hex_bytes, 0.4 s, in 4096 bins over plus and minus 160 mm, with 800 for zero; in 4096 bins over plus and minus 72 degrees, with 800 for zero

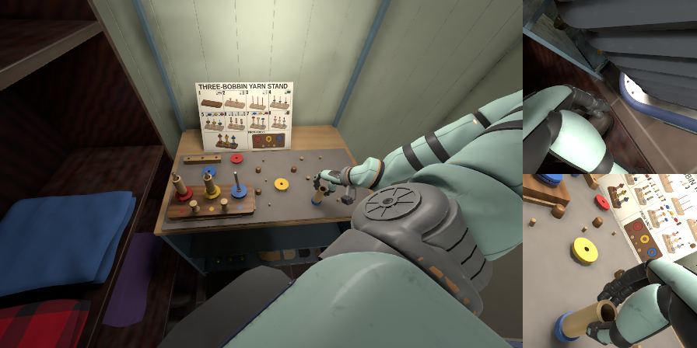R 230 515 355, 0 100 1, -57 0 82, 22, tips 13 21 105, 20 55 105, 5 57 105. L -212 969 -208, 4 96 -28, 13 -28 -95, 81, tips 13 10 103, 18 -89 104, 3 -90 105. Base. Head -36 48. Camera 1435, 3 77 63, 100 -3 0

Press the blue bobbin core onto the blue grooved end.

8129C856E8017FE83CE9C800800800800800800800800800800800800800800800000800800800800800800800800800800800800800800
